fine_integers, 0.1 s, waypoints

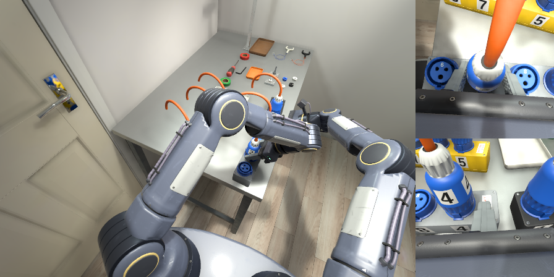R 682 -49 67, 13 83 -54, 99 -14 2, 0. L 499 6 82, 12 63 -77, 99 -16 1, 54. Camera 43 24 698, 58 21 -78, 33 -94 0
68166,-4921,6674,-17364,-15329,-9792,0,49872,641,8172,-19836,-16901,-7328,5387

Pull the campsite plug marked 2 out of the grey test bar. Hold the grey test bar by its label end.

67766,-5038,4672,-17591,-15467,-9436,31,50355,543,8941,-19751,-16411,-6684,4431
